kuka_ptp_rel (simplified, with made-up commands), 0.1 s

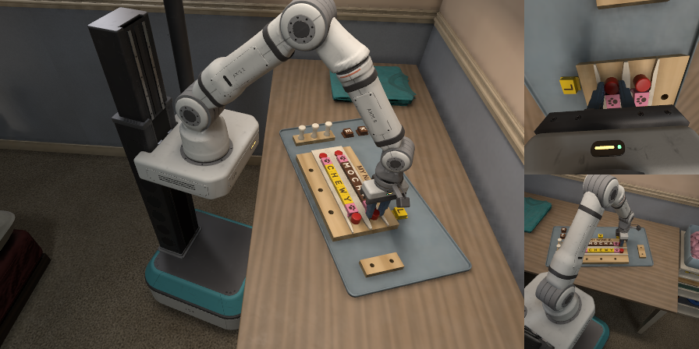R joints 2 41 103 0 37 54, 600 -18 51, 0 0 -100, -83 -56 0, 26. Torso joints 479. Base. Camera 512 -708 826, -25 66 -71, 93 36 1

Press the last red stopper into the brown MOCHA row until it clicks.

PTP_REL {A1 -0.01, A2 0.06, A3 0.01, A4 0.00, A5 -0.07, A6 0.01}
GRIP(40.7)
